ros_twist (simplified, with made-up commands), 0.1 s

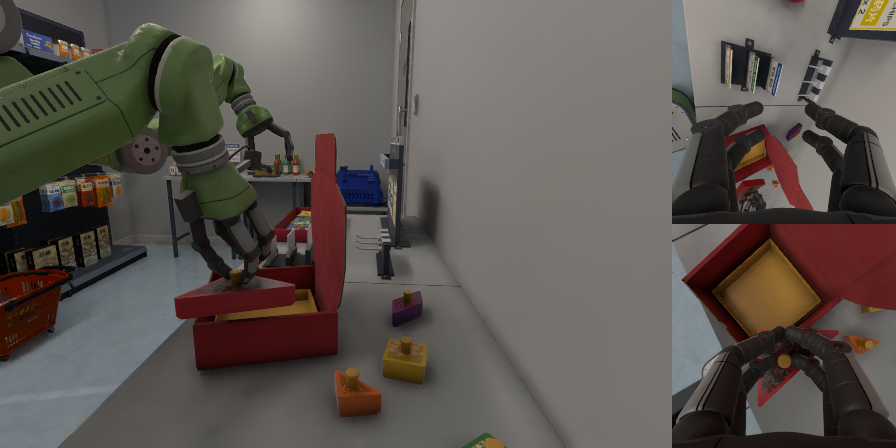R 468 48 914, 22 30 -93, 81 -59 0, 0, tips 18 -5 146, 18 8 146, -18 15 147, -18 -14 146. L 524 504 1028, 50 -19 -85, 87 3 50, 46, tips 18 31 146, 18 -31 146, -18 -31 146, -18 31 146. Base. Camera 518 -447 1083, 16 96 -23, 99 -16 1

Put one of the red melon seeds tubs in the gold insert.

right_twist: {linear: {x: 0.101, y: 0.139, z: -0.113}, angular: {x: 0.01, y: -0.05, z: -0.02}}
right_gripper: {position: 0.000}
right_thumb: {thumb_x: 0.000, thumb_y: 0.000, thumb_z: 0.000}
right_index: {index_x: 0.000, index_y: 0.000, index_z: 0.000}
right_middle: {middle_x: 0.000, middle_y: 0.000, middle_z: 0.000}
right_ring: {ring_x: 0.000, ring_y: 0.000, ring_z: 0.000}
left_twist: {linear: {x: 0.000, y: 0.000, z: 0.000}, angular: {x: 0.00, y: 0.00, z: 0.00}}
left_gripper: {position: 0.046}
left_thumb: {thumb_x: 0.000, thumb_y: 0.000, thumb_z: 0.000}
left_index: {index_x: 0.000, index_y: 0.000, index_z: 0.000}
left_middle: {middle_x: 0.000, middle_y: 0.000, middle_z: 0.000}
left_ring: {ring_x: 0.000, ring_y: 0.000, ring_z: 0.000}
cmd_vel: {linear: {x: 0.000, y: 0.000}, angular: {z: 0.00}}
